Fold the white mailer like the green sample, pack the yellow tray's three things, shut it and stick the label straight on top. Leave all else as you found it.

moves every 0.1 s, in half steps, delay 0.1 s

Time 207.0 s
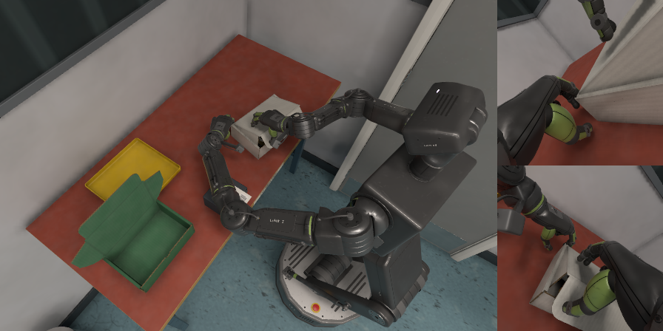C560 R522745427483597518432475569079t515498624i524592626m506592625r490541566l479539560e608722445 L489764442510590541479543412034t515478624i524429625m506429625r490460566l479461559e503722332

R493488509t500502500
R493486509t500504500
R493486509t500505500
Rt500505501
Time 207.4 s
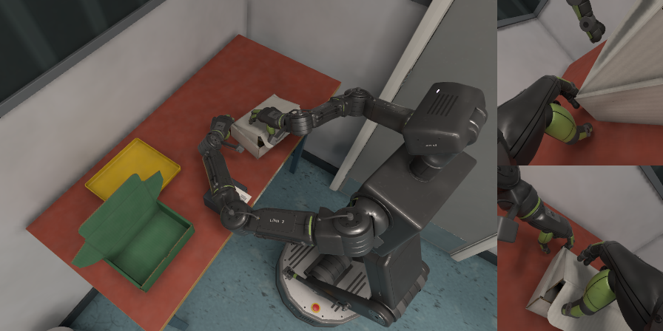C560 R520743428483597518432475569080t515497624i524592626m506592625r490541566l479539560e607720445 L489764442510590541479543412034t515478624i524428625m506429625r490460566l479461559e503722332

Rt500505501
R502498502t500505501
Rt500506501
R504498501502500502500t500506501
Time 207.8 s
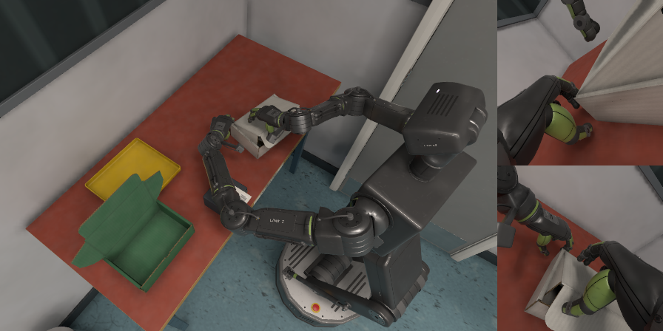C560 R520742429482597518432475569079t515498624i524592626m506592625r490541566l479539560e607720445 L489764442510590541479543412034t515478624i523428625m506429625r490460566l479461559e503722332

R511490492505500505500t500507500 Li501501501
R520484483507500509500e505494505 L504496501
R529482474512498512500 L503494504
R536486469519496517500t500498500 L501494504500502500500
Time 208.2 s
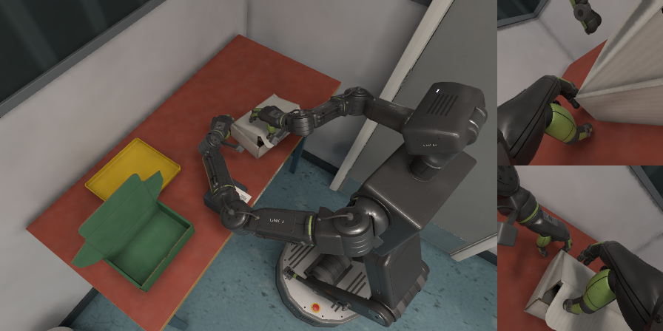C560 R522740427478595522433469568072t515505624i524592626m506592625r490541566l479539560e608719446 L489763443510590541479543412034t515478624i524428626m506429625r490460566l479461559e503722332

R539500464521496521500t500496500 L499490504i500501499
R540508466524496523500 L499486506500502502500i499500499
R532518471524494523500 L501484504
R523526478519496521500 L504484499
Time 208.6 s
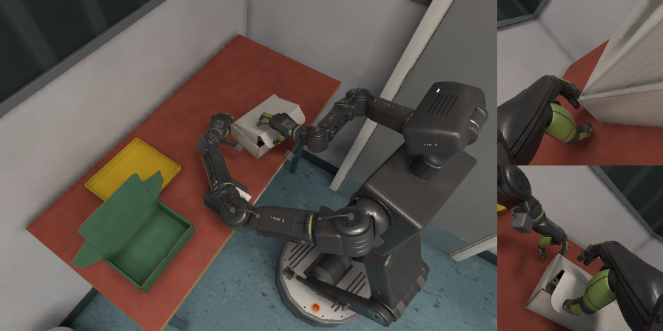C560 R529740420463586536438448559075t515502624i524592626m506592625r490541566l479539560e611724447 L489762444510591541477542412034t515478624i524429625m506429625r490460566l479461559e503721334

R511526490512498514500 L505486495
R500522502 L507488495
R492512511502500502500e503496506
R490502514
